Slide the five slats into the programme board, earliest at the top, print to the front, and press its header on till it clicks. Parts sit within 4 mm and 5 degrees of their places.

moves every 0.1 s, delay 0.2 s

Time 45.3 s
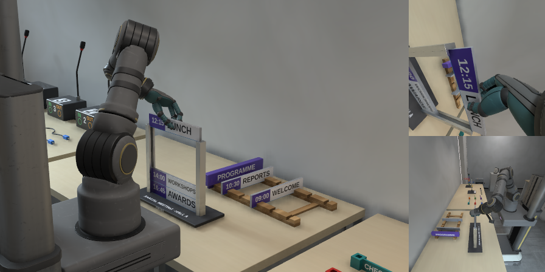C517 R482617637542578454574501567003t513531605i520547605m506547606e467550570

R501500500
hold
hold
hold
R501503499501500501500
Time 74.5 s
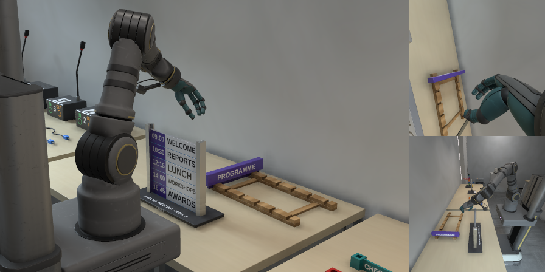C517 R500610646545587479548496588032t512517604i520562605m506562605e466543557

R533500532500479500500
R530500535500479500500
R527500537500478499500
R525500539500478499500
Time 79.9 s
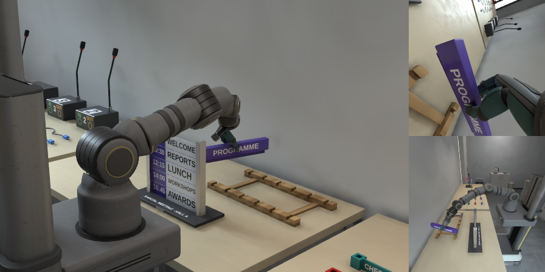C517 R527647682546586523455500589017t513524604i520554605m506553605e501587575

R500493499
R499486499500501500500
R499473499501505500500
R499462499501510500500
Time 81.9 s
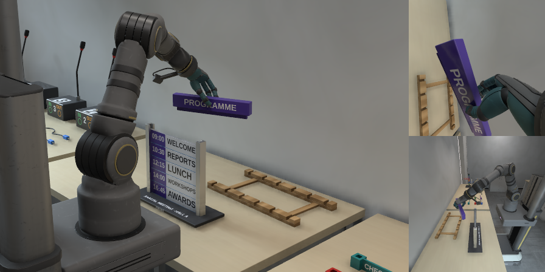C517 R506603650546586480545497589017t513524604i520554605m506553605e468544558

R458506479499518501500t500516495
R462510482500514500500
R474514487500509500500
R486514492
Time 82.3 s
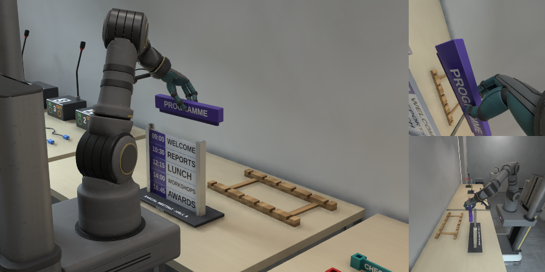C517 R490604640539587469566497575017t513524604i520554605m506553605e462542557

R496509497
R499504499499500501500
hold
hold
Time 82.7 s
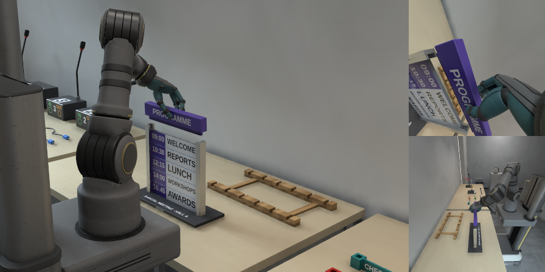C517 R483608636537587466572496569017t513524604i520554605m506554605e461543559

hold
hold
hold
R502500500
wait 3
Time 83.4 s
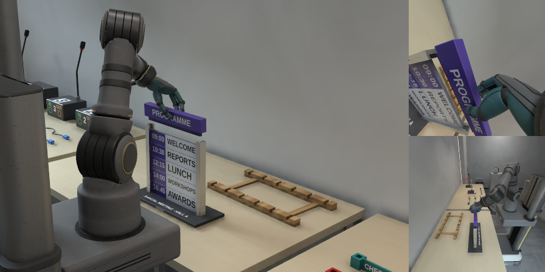C517 R482609636536587466572498569017t513524604i520554605m506554605e461543559

hold
R501502500498501499500
R502504501495502499500
R502506502494502499500
R501506501
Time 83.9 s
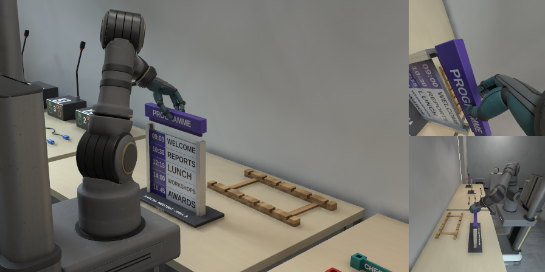C517 R483610637536586464573498569017t513524604i520554605m506554605e461543560

R500506500
R500505500
R500505501
R501505500501500501500
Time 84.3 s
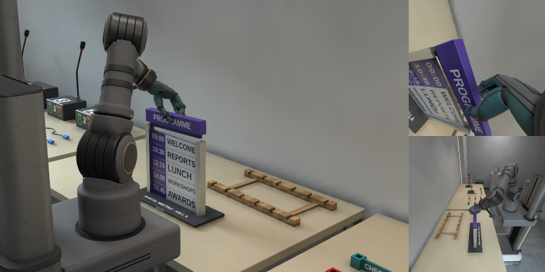C517 R483612637536584460574501568017t513524604i520554605m506554605e461545563

R501505499502500502500
R502503498503500503500
hold
hold
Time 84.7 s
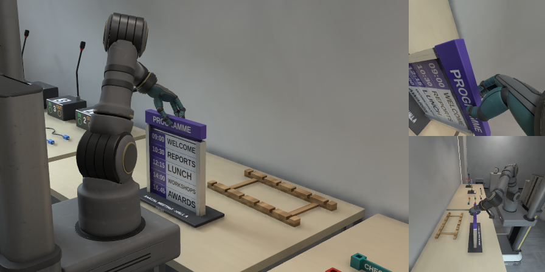C517 R483614637535585461574501568017t512524604i520554605m506554605e462545563

hold
R501501500500501500500
R501502499t502527489i498487495m499486494
R502504499500501499500t505540478i497480491m499479489
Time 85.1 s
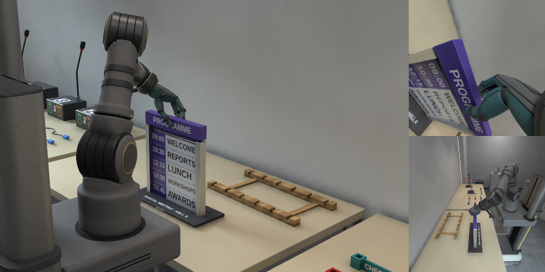C517 R483615637534586462574501568017t512524604i520554605m506554605e462545563

R502505499t506543474i497478490m498478488
R502507499i497478490m499478488
R502508498
R502509498
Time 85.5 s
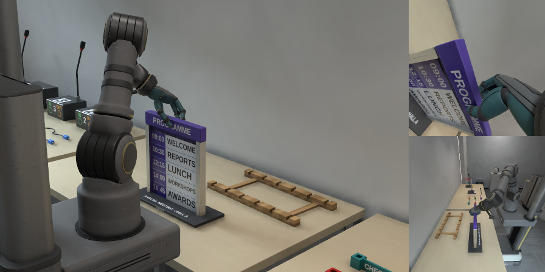C517 R482616637535586462574500567015t511525604i518553604m505553605e462545563

R502510499
Rt508543472
hold
hold
R503503499
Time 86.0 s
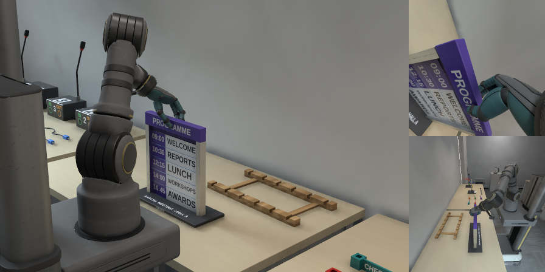C517 R482616637535586462575499567015t511525604i519553605m506553605e462545564

R503497500
R503496500
hold
hold
R502498500t504535482i498483493m498483491
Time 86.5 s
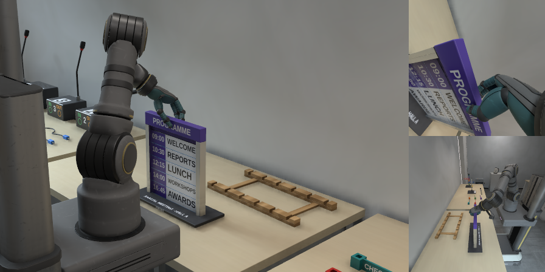C517 R483615637534586461574500567015t512525604i520552605m506553605e462545563

Rt501513496i499494498m499494497
R502493500t500499500i499500500m501500500
R502485500m501500500
R501470499i500501500m501501500
R498459497t499501499i500502500m500502500
R493451493t499497499i500506500m500505500
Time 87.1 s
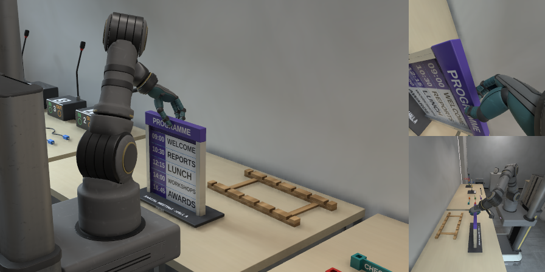C517 R483613637534586462574500567019t513521605i519553605m506554605e461545563

R488448488t500491500i500511500m500510500
R483451483t500486500i500516500m499514500
R482459481t500486500i500516500m499514500
R485471484t500490500i500509500m499510500
